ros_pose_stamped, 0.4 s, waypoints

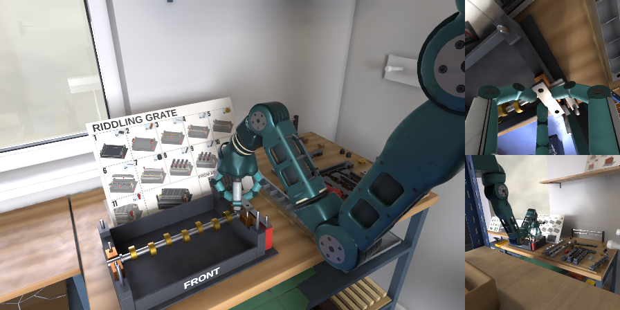R 409 205 101, -1 2 -100, -67 -74 0, 23, tips 0 -18 134, 21 12 136, -14 8 135. Base. Camera -205 324 562, 87 -15 -46, -18 -98 -1
pose: {position: {x: 0.4086, y: 0.2050, z: 0.1010}, orientation: {x: -0.933, y: 0.359, z: 0.010, w: 0.006}}
gripper: {position: 0.0228}
thumb: {thumb_x: 0.0000, thumb_y: -0.0185, thumb_z: 0.1342}
index: {index_x: 0.0207, index_y: 0.0120, index_z: 0.1364}
middle: {middle_x: -0.0144, middle_y: 0.0083, middle_z: 0.1351}
base: {forward: 0.0000, left: 0.0000, turn_left: 0.000}

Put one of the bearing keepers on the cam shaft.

pose: {position: {x: 0.4086, y: 0.2052, z: 0.0928}, orientation: {x: -0.932, y: 0.363, z: 0.012, w: 0.007}}
gripper: {position: 0.0077}
thumb: {thumb_x: 0.0000, thumb_y: -0.0162, thumb_z: 0.1322}
index: {index_x: 0.0091, index_y: 0.0052, index_z: 0.1303}
middle: {middle_x: -0.0079, middle_y: 0.0052, middle_z: 0.1304}
